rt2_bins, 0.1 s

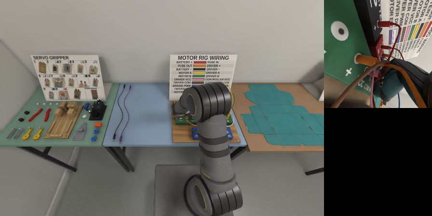R 453 -80 57, -26 -67 -70, 93 -37 1, 1, tips 12 29 90, 15 47 93, 5 38 53. Base. Head 0 52. Camera 13 159 701, 62 0 -79, 0 -100 0

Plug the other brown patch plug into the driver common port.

0 128 128 128 128 128 128 255 128 128 128 128 128 128 128 128 128 128 128 128 128 128
